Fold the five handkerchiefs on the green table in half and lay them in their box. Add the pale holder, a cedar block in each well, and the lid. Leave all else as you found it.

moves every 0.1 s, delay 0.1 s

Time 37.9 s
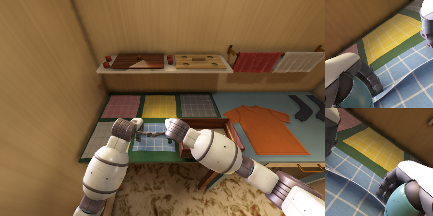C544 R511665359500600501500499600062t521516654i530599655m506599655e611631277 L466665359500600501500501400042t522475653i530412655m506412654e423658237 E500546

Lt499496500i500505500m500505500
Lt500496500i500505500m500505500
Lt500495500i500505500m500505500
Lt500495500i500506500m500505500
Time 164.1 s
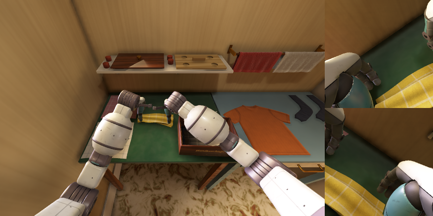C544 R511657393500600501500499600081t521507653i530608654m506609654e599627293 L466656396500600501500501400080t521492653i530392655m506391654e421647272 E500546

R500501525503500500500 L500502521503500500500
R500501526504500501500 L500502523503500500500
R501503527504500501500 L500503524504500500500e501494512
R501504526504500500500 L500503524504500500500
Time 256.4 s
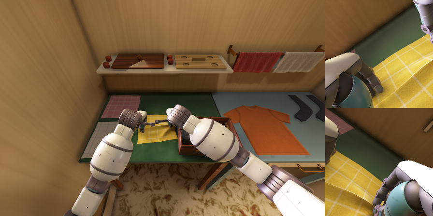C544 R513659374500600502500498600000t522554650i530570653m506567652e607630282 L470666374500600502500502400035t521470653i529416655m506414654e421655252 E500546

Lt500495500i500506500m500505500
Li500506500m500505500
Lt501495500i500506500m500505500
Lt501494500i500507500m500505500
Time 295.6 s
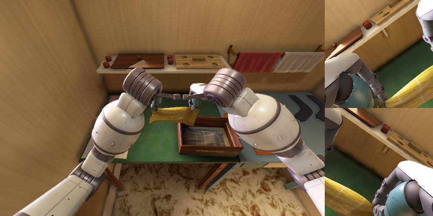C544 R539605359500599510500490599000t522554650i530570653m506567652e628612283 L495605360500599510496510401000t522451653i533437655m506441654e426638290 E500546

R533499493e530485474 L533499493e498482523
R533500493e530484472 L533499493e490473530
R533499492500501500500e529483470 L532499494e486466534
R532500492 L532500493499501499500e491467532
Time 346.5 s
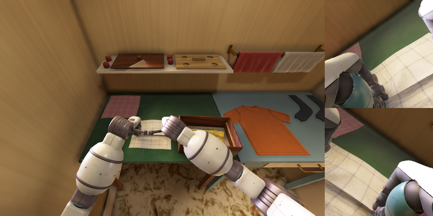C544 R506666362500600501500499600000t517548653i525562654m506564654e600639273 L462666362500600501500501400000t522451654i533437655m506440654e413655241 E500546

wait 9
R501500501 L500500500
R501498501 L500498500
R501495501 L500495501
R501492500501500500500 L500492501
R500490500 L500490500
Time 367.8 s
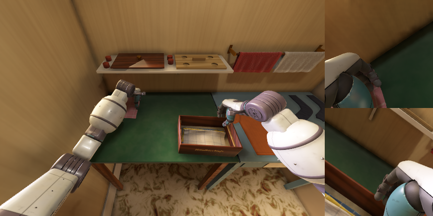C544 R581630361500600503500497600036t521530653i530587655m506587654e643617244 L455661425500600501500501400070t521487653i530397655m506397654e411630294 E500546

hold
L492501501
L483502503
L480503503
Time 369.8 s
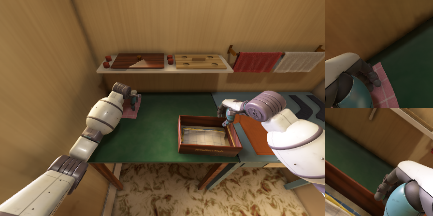C544 R581630361500600503500497600036t521530653i530587655m506587654e643617244 L449666426500600501500501400069t519487653i530397655m506397654e409630292 E500546

L522502493t503501501
L521502493
L520502494
L517503495t504501500
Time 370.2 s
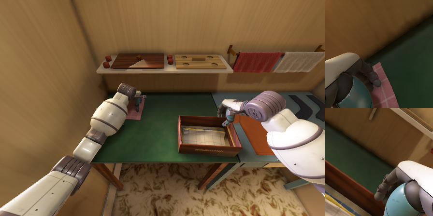C544 R581630361500600503500497600036t521530653i530587655m506587654e643617244 L457666423500600501500501400070t519487653i530397655m506397654e411632292 E500546

L513503496
L508503498t505501500
Lt505501500
hold
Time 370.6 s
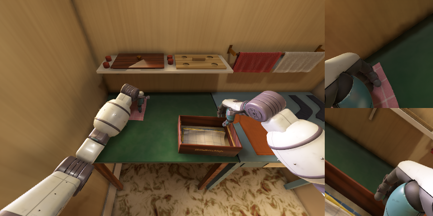C544 R581630361500600503500497600036t521530653i530587655m506587654e643617244 L461666422500600501500501400070t520488653i530397655m506397654e413633292 E500546

hold
R499500500 L506502497
R497500500 L510502494
R495500501 L515502490
R494500501 L518502488
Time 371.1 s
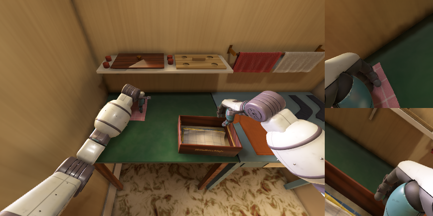C544 R580630361500600503500497600036t521530653i530587655m506587654e643617244 L463666421500600501500501400070t522488653i530397655m506397654e414633291 E500546

R493500501 L521502485
R493500500 L522503484t502500501
R493500500 L522503483
R492500501499500500500 L522503483
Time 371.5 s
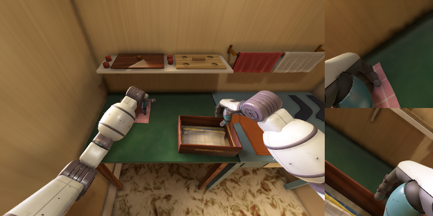C544 R578630361500600503500497600036t521530653i530587655m506587654e642619246 L470666415500600501500501400069t522486653i530397655m506397654e417636289 E500546

R492500501 L522503482t502502500
R491500501 L521503481
R492500501 L520503481500500500500t502503500
R492500501 L520503481t502504500
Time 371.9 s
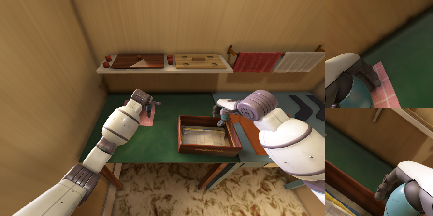C544 R574630361500600503500497600036t521530653i530587655m506587654e640620248 L478666408500600501500501400068t522486653i530397655m506397654e419639286 E500546

R492500501 L519503481e504507491
R491501501 L519503480e503507491
R491500501 L517503480
R491500501 L517503479t502504500
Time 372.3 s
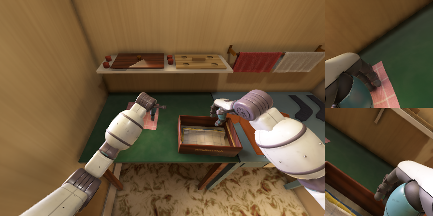C544 R571630361500600503500497600036t521530653i530587655m506587654e638621251 L485666401500600501500501400069t522486653i530397655m506397654e421641283 E500546

R491500501 L517503479
R491500501 L517503479
R491500501 L516503478
R491500502 L515503478
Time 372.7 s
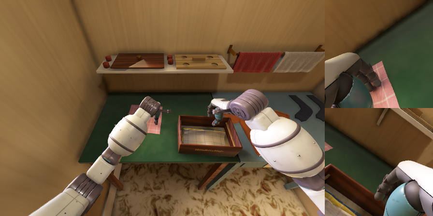C544 R567629361500600503500497600036t521530653i530587655m506587654e636623253 L491666393500600501500501400070t522487653i530397655m506397654e423644279 E500546

R490501502 L515503477
R491500502 L515503477t501504500
R491500501 L515503477
R490500501 L514503476
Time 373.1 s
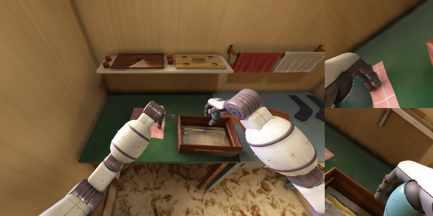C544 R564629362500600503500497600036t521530653i530587655m506587654e633624255 L497666384500600501500501400070t522487653i530397655m506397654e425647274 E500546

R490501501 L514503475
R490500501 L514503475e501506487
R490500502 L513503475
R490500502 L512503475
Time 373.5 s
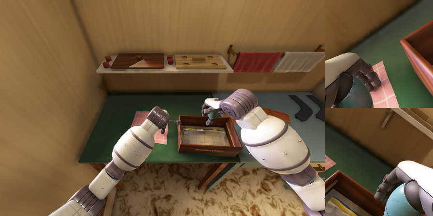C544 R559629362500600503500497600036t521530653i530587655m506587654e630626258 L502666375500600501500501400070t521487653i530397655m506397654e426650269 E500546

R490501502 L511503476i500499500
R491500501 L510503477
R493500501 L508503481
R495500501 L506503486t501504500
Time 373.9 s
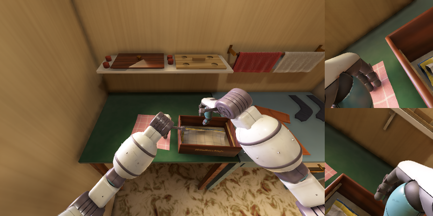C544 R556630363500600502500498600036t521530653i530587655m506587654e627627260 L505666366500600501500501400070t521487653i530397655m506397654e427652264 E500546

R497500501 L503503492m501500500
L502503496
hold
R500500500
Lm500500501
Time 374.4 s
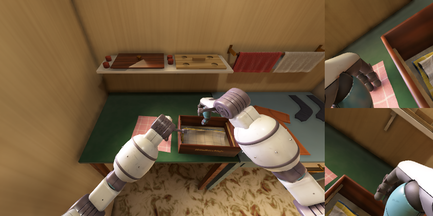C544 R554630363500600503500497600036t521530653i530587655m506587654e626628261 L507666364500600501500501400070t521488653i530397655m506396654e428653262 E500546

L500502499
L500502500
L501501501t500501500
Lt499497500i500502500m500501500
Lt500492500i500504500m500502499
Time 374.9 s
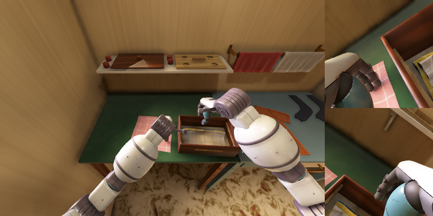C544 R554630363500600503500497600036t521530653i530587655m506587654e626628261 L507666364500600501500501400073t522491653i530396655m506397655e428653262 E500546

Lt500489500i500507500m500503499
Lt500491500i500505500
Lt500495500m500502500
Li500502500m500502501
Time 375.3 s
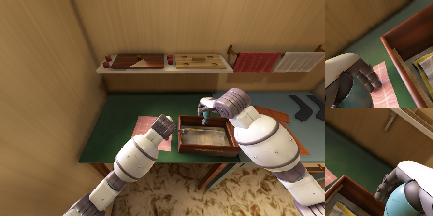C544 R554629363500600503500497600036t521530653i530587655m506587654e626628261 L507666364500600501500501400062t522483653i530402655m506400654e428653262 E500546

Lt500499500i500501500
Lt499500500
Lt500499500i500501500
Lt500493499i500505499m500502499
Lt500488499i500508499m500504499
hold
Lt500494500m500503500
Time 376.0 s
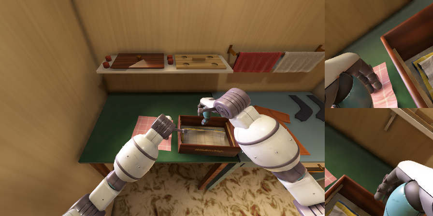C544 R554630363500600503500497600036t521530653i530587655m506587654e626628261 L507666364500600501500501400052t522477653i530406654m506403654e428653262 E500546

Lt500498500m500503500
Lt500501500
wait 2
Lt500502501i500500501
Lt500505501i500496501m500498501
L499502500t500509501i500492501m500494501
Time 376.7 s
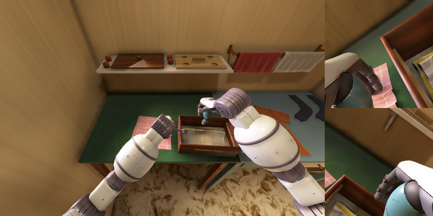C544 R554630363500600503500497600036t521530653i530587655m506587654e626628261 L507666364500600501500501400044t522473653i530410654m506407654e428653262 E500546

Lt500511500i500490500m500492500
Lt500511500i500492500
L500502499t500510500i500494500
Lt500507500i500496500
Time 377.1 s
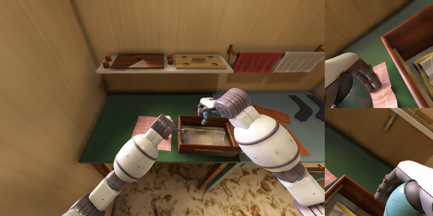C544 R554630363500600503500497600036t521530653i530587655m506587654e626628261 L507666364500600501500501400062t521482653i530401655m506400654e428653262 E500546

Lt500505500
Lt500505500i500496500m500498501
Lt500507500i500494500m500496501
Li500494500m500496500
hold
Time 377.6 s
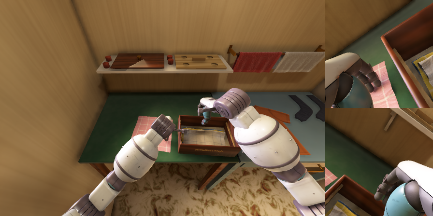C544 R554630363500600503500497600036t521530653i530587655m506587654e626628261 L507666364500600501500501400071t521489653i530396655m506399654e428653262 E500546

Li500495500m499493500
Lt500504500i500497500m499492500
Li501500500
Li500502500m500494501
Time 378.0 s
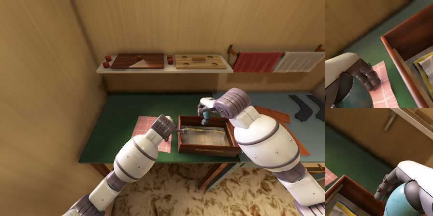C544 R554630363500600503500497600036t521530653i530587655m506587654e626628261 L507666364500600501500501400080t521492653i530390655m506394654e428653262 E500546

Lm500498501
Lt500498500m501500500
Lt500493500i500503500m500502500
Lt501489500i500506500m500504500
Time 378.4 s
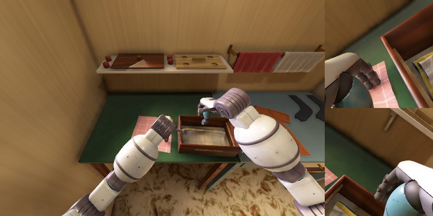C544 R554630363500600503500497600036t521530653i530587655m506587654e626628261 L507666364500600501500501400082t521493653i530392655m506390654e428653262 E500546

Lt501488500i500506500
Lt501492500m500504500
Lt500495500i500503500m500504500
Lt500497500
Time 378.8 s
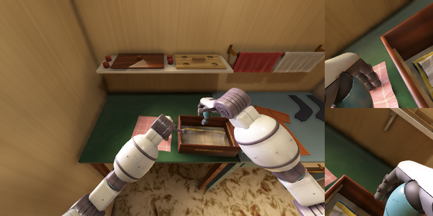C544 R554630363500600503500497600036t521530653i530587655m506587654e626628261 L507666364500600501500501400069t522485653i530398655m506394654e428653262 E500546

Lt500498500
Lt500501500i500499500m500499500
Lt500506500i500494500m500496500
Lt500510500i500491500m500492500
Lt500511500i500491500
Lt500510500i500494500m500494500
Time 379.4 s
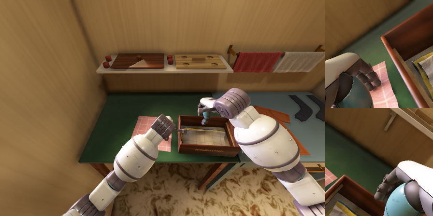C544 R554630363500600503500497600036t521530653i530587655m506587654e626628261 L507666364500600501500501400074t521488653i530394655m506393654e428653262 E500546

Lt500507500i500498500
Lm500496500
Lt500505499i500499500m500495500
Lt500508499i500496500m500491500
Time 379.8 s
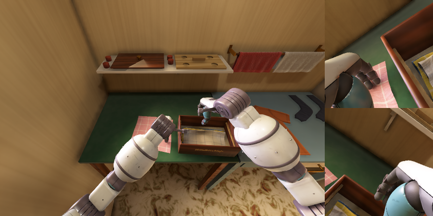C544 R554630363500600503500497600036t521530653i530587655m506587654e626628261 L507666364500600501500501400086t521496654i530388655m506390654e428653262 E500546

Lt500509499m500491500
Lm500491501
Lt500499500
Lt500496501
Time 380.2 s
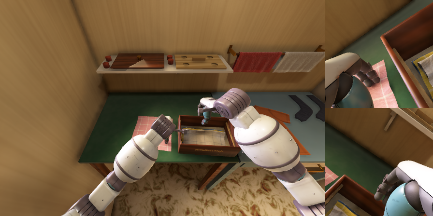C544 R554629363500600503500497600036t521530653i530587655m506587654e626628261 L507666364500600501500501400100t521504653i530385655m506382654e428653262 E500546

Lm501498500
Lm501499500
Lm500497500
Lt500494500i500504500m500501500
Lt500487501i500509501m500504500
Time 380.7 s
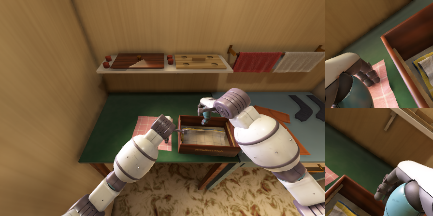C544 R554630363500600503500497600036t521530653i530587655m506587654e626628261 L507666364500600501500501400097t521500654i530385655m506381655e428653262 E500546

Lt501482501i500512501m500507500
Lt501486500i500508500
L500502501t501491500m500504500
Lt500496499m500503500
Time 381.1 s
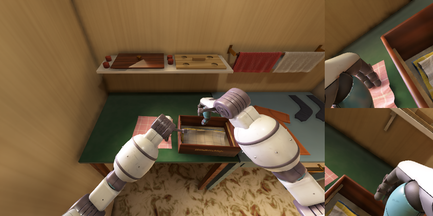C544 R554630363500600503500497600036t521530653i530587655m506587654e626628262 L507666363500600501500501400075t521488654i530396655m506387655e428653262 E500546

Li500502500m500504500
L499498501t500499500i500501500
R499500500 L498490501t500505500i500495500m500499500
R495500500 L494483502501501500500t500512500i500488500m500494500
R489501500 L486482504501502500500t500514500i500487500m500492500
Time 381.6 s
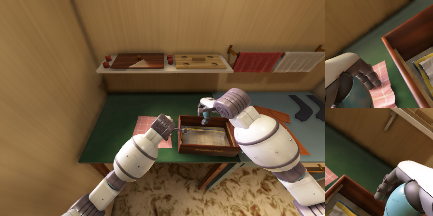C544 R554630363500600503500497600036t521530653i530587655m506587654e626628261 L506664364500600501500501400073t521487654i530396655m506391655e428653262 E500546

R480503500499501500500 L475487506500503500500e478493506
R470504500499502500500 L465491510499503500500
R463505500500502500500 L460496513499503500500
R462505500500502500500e474510518 L462498514500503500500
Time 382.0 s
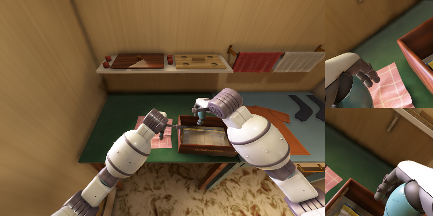C544 R547630363500600502502498600036t521530653i530587655m506587654e621630265 L497658366500600501497501400097t521501654i530383655m506383655e420650265 E500546

R466503500 L469499512500503500500
R473502500500501500500 L476500510500502500500
R482501500 L484500507
R491501499 L492500503500501500500
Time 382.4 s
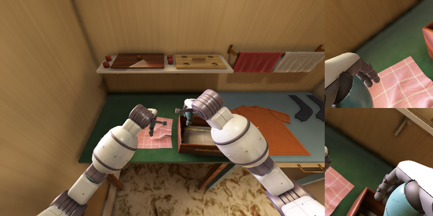C544 R533632363500600502504498600036t521530653i530587655m506587654e611634272 L484658371500600501493501400097t521501654i530383655m506383655e411647264 E500546

hold
R500501500500500500500
R501501500
hold
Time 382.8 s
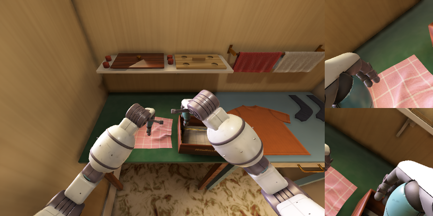C544 R531632363500600502504498600036t521530653i530587655m506587654e609635273 L482658372500600501492501400097t521501654i530383655m506383655e409647264 E500546

hold
Le504502497
Le515508492
R500500500 L501501500e525512487
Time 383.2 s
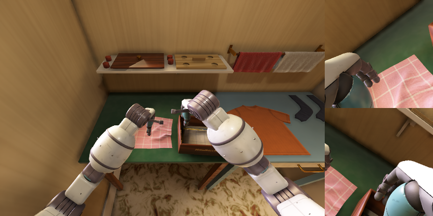C544 R531632363500600502504498600036t521530653i530587655m506587654e609635272 L482658372500600501492501400097t521501654i530383655m506383655e410647264 E500546

Le531514486
Le531513486
hold
Le510504496
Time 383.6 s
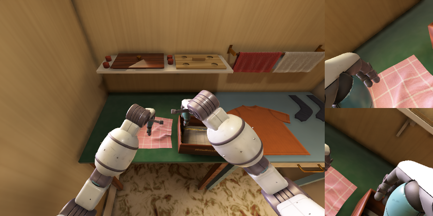C544 R531632363500600502504498600036t521530653i530587655m506587654e609635272 L482658372500600501492501400097t521501654i530383655m506383655e421652259 E500546

hold
hold
hold
R493500500 L494500501
R485501500501500500500t500498500i500502500m500502500 L488500502
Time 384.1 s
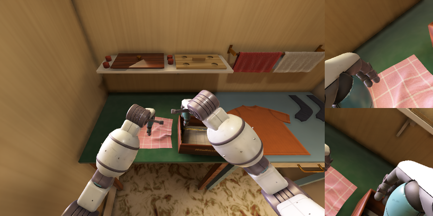C544 R531632363500600502504498600036t521530653i530587655m506587654e609635272 L482658372500600501492501400097t521501654i530383655m506383655e423653258 E500546

R476503500t500494500i500505500m500505500 L481500504500499500500
R472505500502499499500t500491500i500508500m500508500 L476500505
R470508500502499500500t500489500i500510500m500510500 L475500506
R470511500503499500500t500489500i500511500m500511500 L475500506
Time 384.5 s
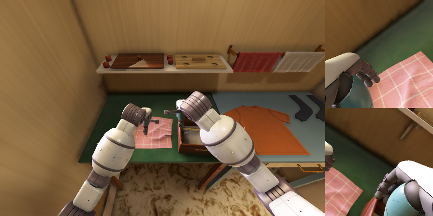C544 R523633363500600503503497600046t521525653i530591655m506591654e603637275 L476658373500600501493501400097t521501654i530383655m506383655e420653257 E500546

R471518500504499500500t500489500i500511500m500511500 L476501506500499500500
R473524501504498500500t500489500i500511500m500511500e489508494 L477503506
R479529501504498500500t500488500i500511500m500511500e494508490 L482504504
R485530501t500488500i500511500m500511500e498507487 L487504503500499500500
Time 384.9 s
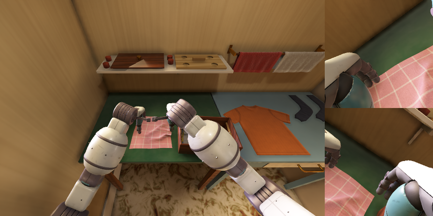C544 R511640363500600508502492600073t521511653i530605655m506605655e596640275 L466659376500600501494501400097t521501654i530383655m506383655e414651257 E500546

R490535499503499500500t500491500i500508500m500509500e500508483 L493505501
R494535500e502507483 L496505501501499500500
R497535499e503507484 L498507500
R498530500 L499506500
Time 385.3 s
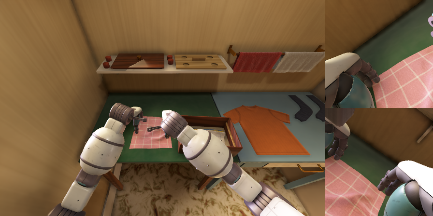C544 R506654364501599511500489599097t521499653i530616655m506617655e595643269 L462661377500600501495501400097t521501654i530383655m506383655e412651255 E500546

R499525500 L500504501
R500519500 L500503500
R500510500 L500501500
R500503500
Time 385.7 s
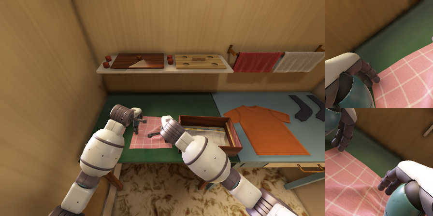C544 R506664364501599512500488599098t521499653i530617655m506617655e596645265 L462663377500600502495502400097t521501654i530383655m506383655e412651254 E500546

Rt501500500
hold
hold
R500501500
R500502500
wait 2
R500502498
R499502495
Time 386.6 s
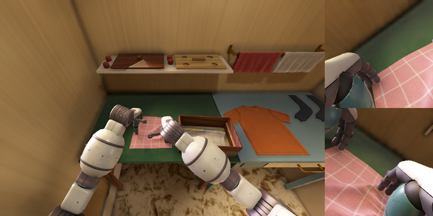C544 R506665364500599511500489599098t521499653i530617655m506617655e595645265 L462663377500600502495502400097t521501654i530383655m506383655e412652254 E500546

R499502492
R498502490
R498502488t501498500
R498502487501500500500
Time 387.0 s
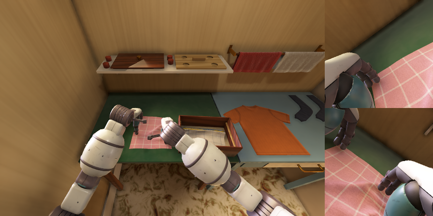C544 R506665361500599511500489599096t521500653i530617655m506617655e596646263 L462663377500600502495502400097t521501654i530383655m506383655e412652254 E500546

R499502488t501497500
R499502489t501496500
R499502490t501496500e504500495
R499502492t501496500
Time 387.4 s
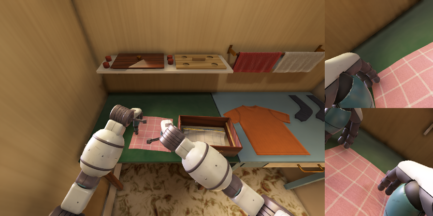C544 R505665357500599512500488599096t521500654i530617655m506617655e596647260 L462663377500600502495502400097t521501654i530383655m506383655e412652254 E500546

hold
hold
Rt501497499
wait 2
R499498499500500500500 L501500500
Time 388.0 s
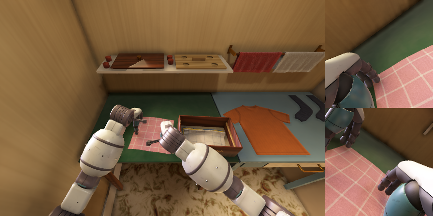C544 R505665355500599512500488599098t522498653i530617655m506617655e597646260 L462663377500600502495502400097t521501654i530383655m506383655e412652254 E500546

R500494500499501500500t500501500i500499500m500498500 L502500499500501500500
R500489501499502500500t499506500i500495500m500495500 L503501499500503500500
R501487503498503500500t499510500i500492500m500492500 L504501499500504500500
R504487507496504500500t499512500i500490500m500490500 L504502499499504500500
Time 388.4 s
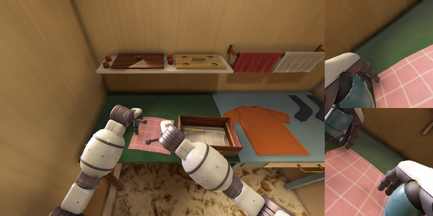C544 R505662355500599511501489599096t522499653i530615655m506615655e596647261 L463663376500600502493502400097t521501654i530383655m506383655e412651254 E500546

R507488512495506500500t500512500i500490500m500489500 L505502499499504500500
R508491515496506500500t500511500i500489500m500489500 L504503499500503500500
R507495513496506500500t500511500i500489500m500489500 L504504499500502500500
R506497510497505500500t500510500i500489500m500489500 L502506499
